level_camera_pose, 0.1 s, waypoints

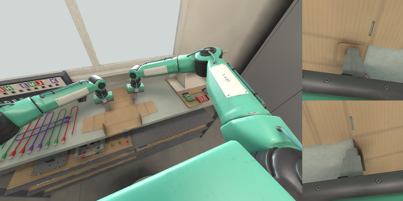R -118 515 528, -14 99 -6, -93 -15 -34, 0. L -298 536 462, 0 100 0, -94 0 -34, 0. Base. Head -20 45. Camera 1355, 0 71 70, 100 0 0
R471629382486599494407485466000 L425634365500600500406500466000 B500500500 E500500

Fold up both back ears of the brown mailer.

R467630381494600498406494466000 L426635365500600500406500466000 B500501500 E501500
